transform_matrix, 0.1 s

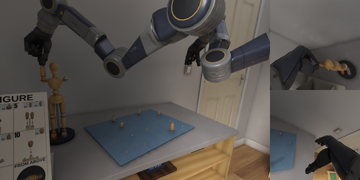R 507 -64 369, 0 0 -100, 100 0 0, 96, tips 15 -12 123, 21 106 124, 4 106 125, -13 107 122, -28 104 102. L 435 675 355, -8 8 -99, -69 -72 0, 0, tips 15 -35 124, 16 -56 124, 6 -43 74, -10 -40 66, -21 -39 60. Base. Camera -250 414 394, 95 -20 -22, -19 -98 4
right matrix: 0.000 1.000 -0.002 0.507 1.000 0.000 -0.002 -0.064 -0.002 -0.002 -1.000 0.369; gripper: 0.096; thumb: 0.015 -0.012 0.123; index: 0.021 0.106 0.124; middle: 0.004 0.106 0.125; ring: -0.013 0.107 0.122; little: -0.028 0.104 0.102
left matrix: 0.718 -0.691 -0.080 0.435 -0.687 -0.723 0.076 0.675 -0.110 0.000 -0.994 0.355; gripper: 0.000; thumb: 0.015 -0.035 0.124; index: 0.016 -0.056 0.124; middle: 0.006 -0.043 0.074; ring: -0.010 -0.040 0.066; little: -0.021 -0.039 0.060
base: 0.000 0.000 0.000

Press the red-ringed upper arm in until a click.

right matrix: 0.000 1.000 -0.002 0.507 1.000 0.000 -0.001 -0.064 -0.001 -0.002 -1.000 0.369
left matrix: 0.718 -0.691 -0.080 0.435 -0.687 -0.723 0.076 0.674 -0.110 0.000 -0.994 0.353; thumb: 0.014 -0.038 0.125; index: 0.016 -0.054 0.126; middle: 0.006 -0.044 0.074; little: -0.021 -0.040 0.060
